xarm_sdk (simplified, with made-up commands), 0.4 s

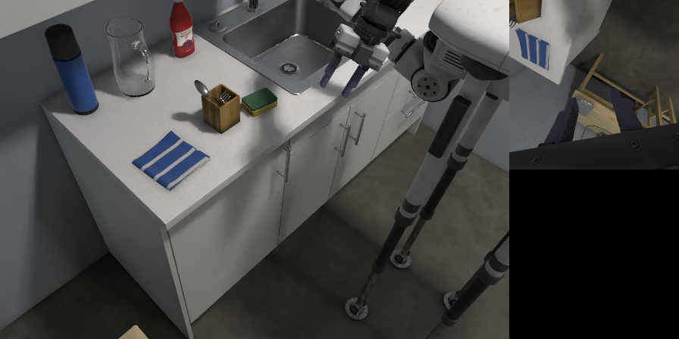R 331 347 284, 13 45 -89, -72 -57 -39, 46. Camera -77 1026 909, 44 -47 -77, -71 -71 2
arm.set_servo_cartesian([330.6, 347.4, 284.4, -156.2, 14.5, -45.2])
arm.set_gripper_position(353)

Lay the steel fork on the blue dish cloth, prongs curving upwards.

arm.set_servo_cartesian([427.8, 358.4, 255.1, -150.3, 19.7, -53.9])
